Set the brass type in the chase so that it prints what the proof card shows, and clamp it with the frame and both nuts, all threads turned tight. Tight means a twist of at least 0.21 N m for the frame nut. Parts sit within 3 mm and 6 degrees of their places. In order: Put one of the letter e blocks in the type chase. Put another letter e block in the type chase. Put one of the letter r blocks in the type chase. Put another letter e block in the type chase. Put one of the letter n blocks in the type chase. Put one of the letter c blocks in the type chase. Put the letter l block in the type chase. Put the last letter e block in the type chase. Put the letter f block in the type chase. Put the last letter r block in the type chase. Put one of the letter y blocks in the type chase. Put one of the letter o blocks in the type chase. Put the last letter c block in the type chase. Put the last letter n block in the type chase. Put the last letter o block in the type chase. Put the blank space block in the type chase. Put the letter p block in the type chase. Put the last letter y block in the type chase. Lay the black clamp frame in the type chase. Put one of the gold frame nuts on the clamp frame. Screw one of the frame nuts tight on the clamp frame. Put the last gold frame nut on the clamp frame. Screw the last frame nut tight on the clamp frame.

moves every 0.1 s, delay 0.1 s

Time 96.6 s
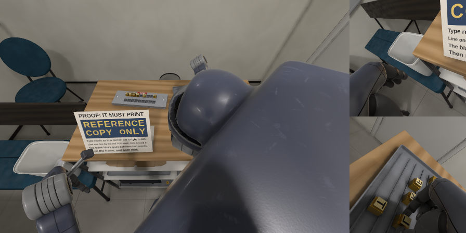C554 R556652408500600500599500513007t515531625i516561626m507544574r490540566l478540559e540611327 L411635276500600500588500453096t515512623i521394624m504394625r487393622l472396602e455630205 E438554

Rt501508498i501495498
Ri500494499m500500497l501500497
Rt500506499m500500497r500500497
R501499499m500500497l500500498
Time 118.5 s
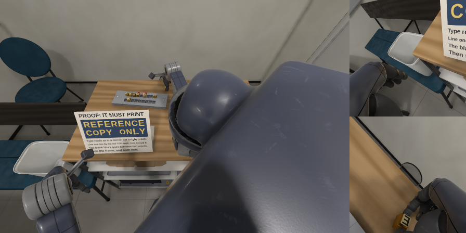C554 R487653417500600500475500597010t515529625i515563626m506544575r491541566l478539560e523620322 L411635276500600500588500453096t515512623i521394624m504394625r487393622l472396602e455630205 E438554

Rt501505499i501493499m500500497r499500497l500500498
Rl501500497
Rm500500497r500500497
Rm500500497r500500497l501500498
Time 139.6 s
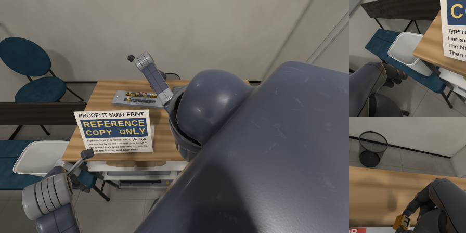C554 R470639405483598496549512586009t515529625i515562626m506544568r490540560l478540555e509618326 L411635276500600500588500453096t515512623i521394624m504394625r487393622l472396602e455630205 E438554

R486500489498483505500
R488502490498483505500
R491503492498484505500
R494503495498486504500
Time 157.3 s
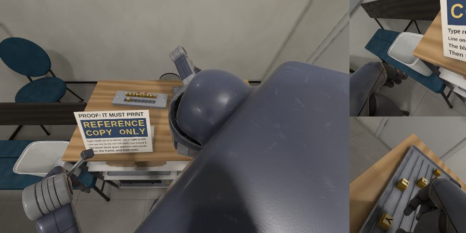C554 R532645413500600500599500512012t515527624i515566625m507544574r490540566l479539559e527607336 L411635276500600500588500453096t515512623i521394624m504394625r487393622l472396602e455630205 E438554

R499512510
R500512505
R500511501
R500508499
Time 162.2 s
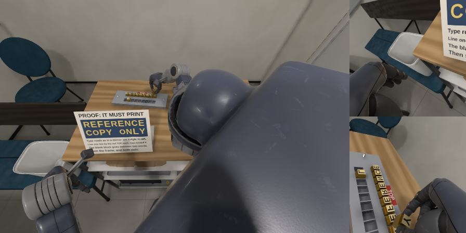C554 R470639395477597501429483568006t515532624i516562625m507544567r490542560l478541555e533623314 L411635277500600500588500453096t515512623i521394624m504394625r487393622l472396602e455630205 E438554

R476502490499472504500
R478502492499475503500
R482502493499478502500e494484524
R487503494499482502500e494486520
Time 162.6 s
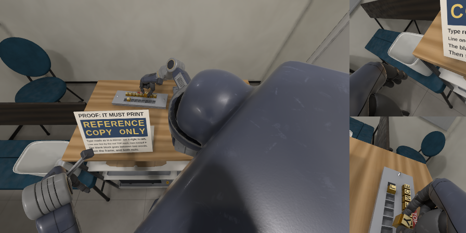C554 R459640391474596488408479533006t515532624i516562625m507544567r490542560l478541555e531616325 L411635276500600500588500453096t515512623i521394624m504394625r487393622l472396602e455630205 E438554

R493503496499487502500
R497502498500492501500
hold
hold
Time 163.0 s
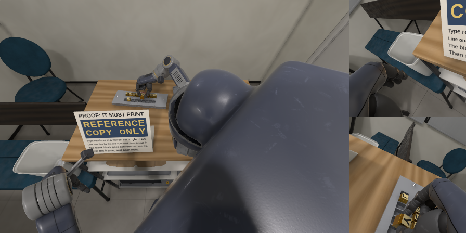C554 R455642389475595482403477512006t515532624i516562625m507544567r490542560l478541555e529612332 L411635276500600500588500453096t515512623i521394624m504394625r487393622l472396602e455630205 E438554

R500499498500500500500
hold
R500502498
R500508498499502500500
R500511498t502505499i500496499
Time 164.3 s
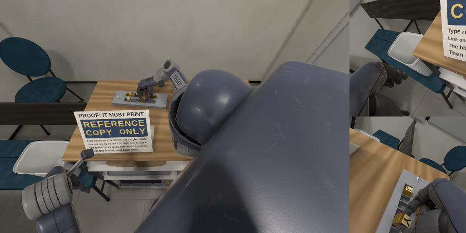C554 R456648390477596483403479514006t517533624i515562625m507544567r490542560l478541555e528613331 L411635276500600500588500453096t515512623i521394624m504394625r487393622l472396602e455630205 E438554

R495502495508500485500
R495502497505500488500
R497502498
R499502498
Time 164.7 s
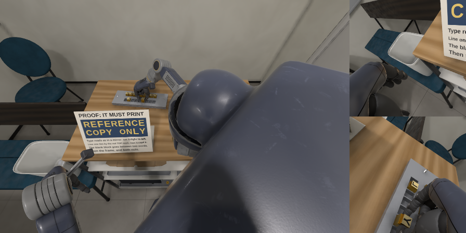C554 R454649389498600494401499512006t515533624i515562625m507544567r490542560l478541555e528612332 L411635276500600500588500453096t515512623i521394624m504394625r487393622l472396602e455630205 E438554

R500500498
hold
hold
hold
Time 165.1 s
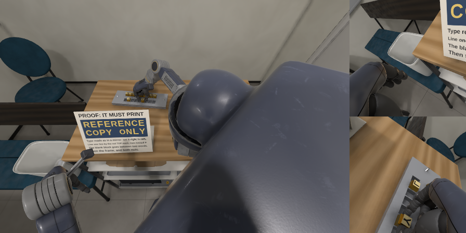C554 R454650389499600494401500512006t515533624i515562625m507544567r490542560l478541555e527612332 L411635276500600500588500453096t515512623i521394624m504394625r487393622l472396602e455630205 E438554

hold
Rt500503499
Rt500501500i500499500
Rt500499500i500501500
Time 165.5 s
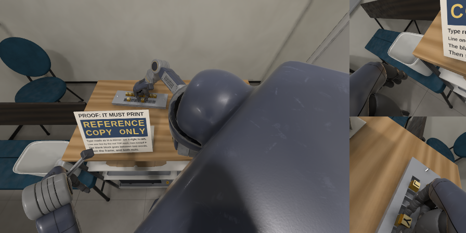C554 R454650389499600494401500512006t515532624i515562625m507544567r490542560l478541555e527612332 L411635276500600500588500453096t515512623i521394624m504394625r487393622l472396602e455630205 E438554

Rt500498500i500502500
Rt500497500i500503500
hold
Rt500498500m500500502r500500502l500500501
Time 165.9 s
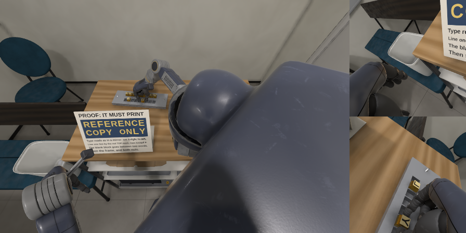C554 R454650389499600494401500512009t515530624i515564625m507544567r490542560l478541555e527612332 L411635276500600500588500453096t515512623i521394624m504394625r487393622l472396602e455630205 E438554

Rt500498500l500499503
Rl501498503
R500495499m499500502r500500502l501499503
R500489498r500500502
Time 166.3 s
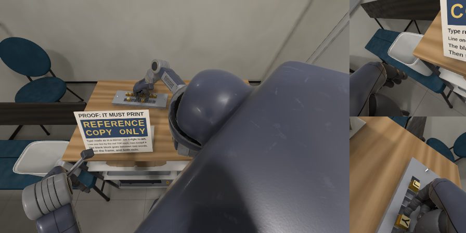C554 R454650389499600494401500512013t515528624i515566625m507544569r490542562l479539557e527612332 L411635276500600500588500453096t515512623i521394624m504394625r487393622l472396602e455630205 E438554

R501482498m500500502r500500502l500500502e504493506
R502479499m500500502r500500502
R505483498500504500500m500500502
R511489497500509500500m500500502r500499501
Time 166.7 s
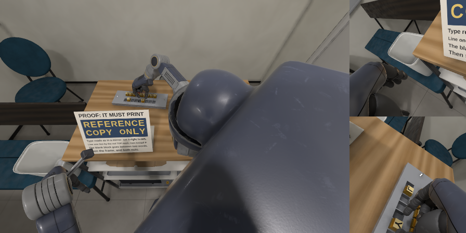C554 R455642389499600495401500515013t515527624i515566625m506544571r490541565l478539560e529610333 L411635276500600500588500453096t515512623i521394624m504394625r487393622l472396602e455630205 E438554

R518492496501514500500m500500502r500499501
R524493495501519500500m500500502
R529495495500523499500
R532496494500526499500
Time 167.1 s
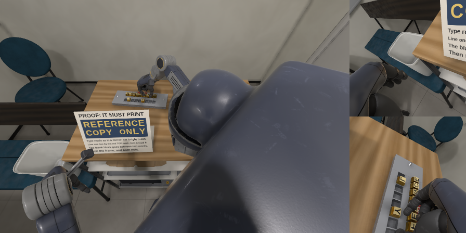C554 R463640387498600496407499537013t515527624i515566625m506544573r490540566l479539560e533614327 L411635276500600500588500453096t515512623i521394624m504394625r487393622l472396602e455630205 E438554

R532497494501528499500
R532498494501529499500
R532499494501529499500e484520466
R533500494500529499500e476520467
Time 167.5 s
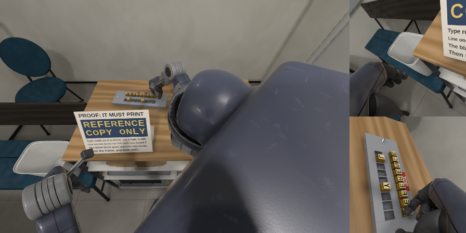C554 R477639386497600498432499573013t515527624i515566625m506544574r490540566l479539560e535622313 L411635277500600500588500453096t515512623i521394624m504394625r487393622l472396602e455630205 E438554

R533501494500530499500e476516470
R533502494500530498500e481511475
R533503494500529498500e487507479
R533503494500529498500
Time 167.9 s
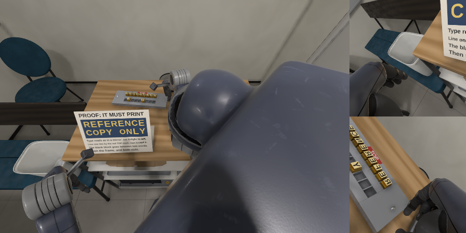C554 R494639383498600500477500597013t515527624i515566625m506544574r490540566l479539560e524630297 L411635277500600500588500453096t515512623i521394624m504394625r487393622l472396602e455630205 E438554

R532504494500529498500
R529505495500527498500
R524505496499524499500
R518506496499520499500
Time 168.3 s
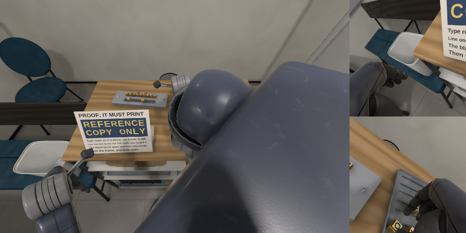C554 R505641381499600500514500599013t515527624i515566625m506544574r490540566l479539560e521631292 L411635277500600500588500453096t515512623i521394624m504394625r487393622l472396602e455630205 E438554

R513506497500515499500
R508505498500511499500
R503503499500506499500
hold
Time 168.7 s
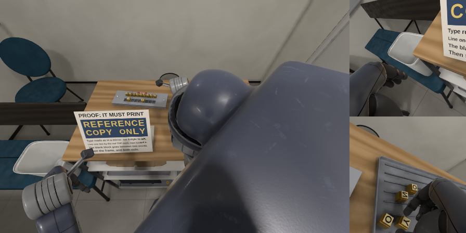C554 R510644381500600500535500594013t515527624i515566625m506544574r490540566l479539560e520632290 L411635277500600500588500453096t515512623i521394624m504394625r487393622l472396602e455630205 E438554

R500499499500500500500
hold
R499500499
R494504501500499500500
R489510503
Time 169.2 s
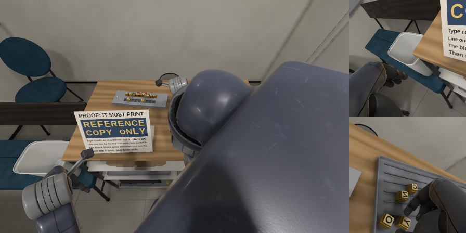C554 R510644381500600500535500594013t515527624i515566625m506544574r490540566l479539560e520632291 L411635277500600500588500453096t515512623i521394624m504394625r487393622l472396602e455630205 E438554

R491512503500499500500
R494513501
R498511499
R500508499
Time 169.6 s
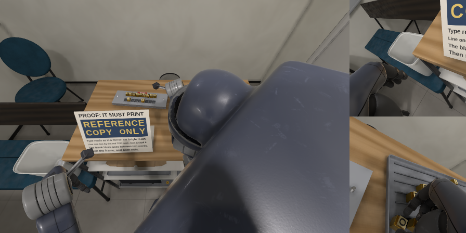C554 R506651382500600500534500594013t515527624i515566625m506544574r490540566l479539560e519632289 L411635277500600500588500453096t515512623i521394624m504394625r487393622l472396602e455630205 E438554

R501504499
hold
hold
Rt500504500i500496500
Rt500505500i500495500
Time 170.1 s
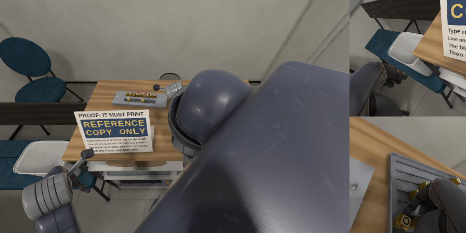C554 R506652382500600500534500594013t515527624i515566625m506544574r490540566l479539560e519632289 L411635277500600500588500453096t515512623i521394624m504394625r487393622l472396602e455630205 E438554

Rt500505500i500495500
Rt500505500i500495500
Rt500503499i500496499l500500499
Rt501504498i501495498m500500497r500500497l501500498
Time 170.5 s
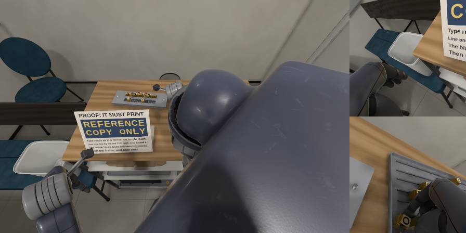C554 R506652382500600500534500594006t515531625i515561626m506544574r490540566l479539560e519632289 L411635277500600500588500453096t515512623i521394624m504394625r487393622l472396602e455630205 E438554

Rt500507498i501493498l501500497
Rm500500497r500500497
Rm500500497r500500497l500500498
Rm500500497l500501498
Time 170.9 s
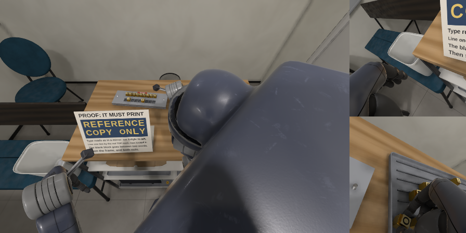C554 R506652382500600500534500594006t515531624i515560626m506544571r490540562l479539557e519632289 L411635277500600500588500453096t515512623i521394624m504394625r487393622l472396602e455630205 E438554

hold
R500498499
R500494499m500500499r500501499l500501499
R500489499
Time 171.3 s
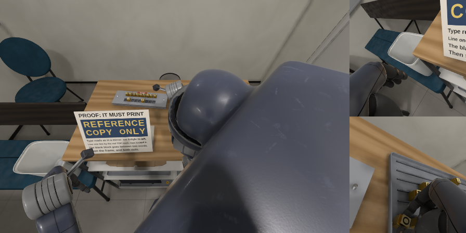C554 R506651382500600500534500594006t515532624i515561626m507544568r490541560l479540555e519632289 L411635277500600500588500453096t515512623i521394624m504394625r487393622l472396602e455630205 E438554

R500483499
R500479499
R495482499501496500500
R489487500502490501500e505498505
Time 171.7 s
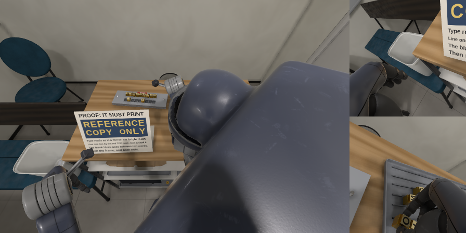C554 R506644382500600500533500594006t515532624i515561626m507544568r490541560l478541554e520631292 L411635277500600500588500453096t515512623i521394624m504394625r487393622l472396602e455630205 E438554

R482491501502485501500
R476492502502482502500
R469493502503477503500
R467493503504474503500
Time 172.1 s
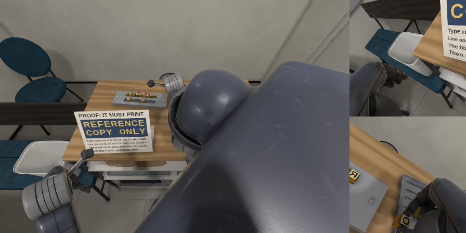C554 R494641384497600503504497600006t515532624i515561626m507544568r490541560l478541554e522631295 L411635277500600500588500453096t515512623i521394624m504394625r487393622l472396602e455630205 E438554

R466494503504472504500
R466495503503471505500
R467496504503470505500
R467497504502470505500e511493520
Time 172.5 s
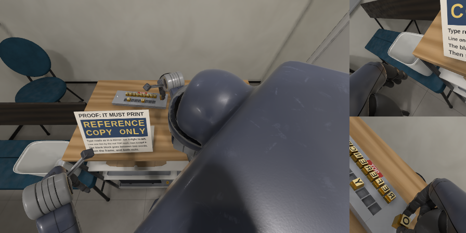C554 R481639386490599505466492594006t515532624i515561626m507544568r490541560l478541554e523630298 L411635277500600500588500453096t515512623i521394624m504394625r487393622l472396602e455630205 E438554

R466498504502470506500e512491525
R466499504501470506500e510489529
R466499504500470506500t502507498e507486533
R466500504500470506500
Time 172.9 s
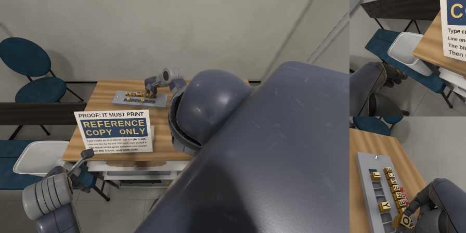C554 R465639388481598500429486569006t515532624i515561626m507544568r490541560l478541554e528626308 L411635277500600500588500453096t515512623i521394624m504394625r487393622l472396602e455630205 E438554

R467501504499471506500
R469502504498473505500
R473503504499476505500
R479503503499480504500
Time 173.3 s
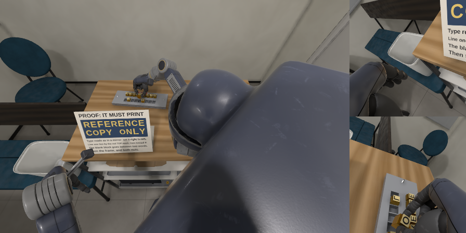C554 R450640390476597489407481533006t516532624i515561626m507544568r490541560l478541554e527618325 L411635276500600500588500453096t515512623i521394624m504394625r487393622l472396602e455630205 E438554

R486504501499485503500
R492503501499489502500
R497502499499494501500
R500499499
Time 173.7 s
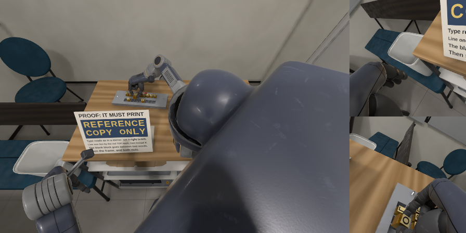C554 R445642390476595482403478513006t516532624i515561626m507544568r490541560l478541554e521611334 L411635276500600500588500453096t515512623i521394624m504394625r487393622l472396602e455630205 E438554

hold
hold
R501506499
R500512500
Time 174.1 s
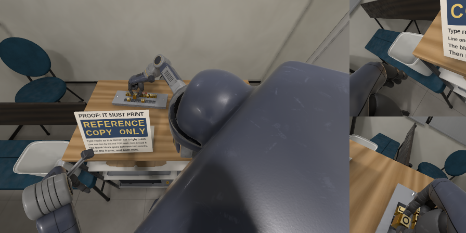C554 R445642390476595482403478512006t516532624i515561626m507544568r490541560l478541554e521611334 L411635276500600500588500453096t515512623i521394624m504394625r487393622l472396602e455630205 E438554

R500512499t500506499i501493498
R501508499501501501500
R501505499
R501502499500500500500
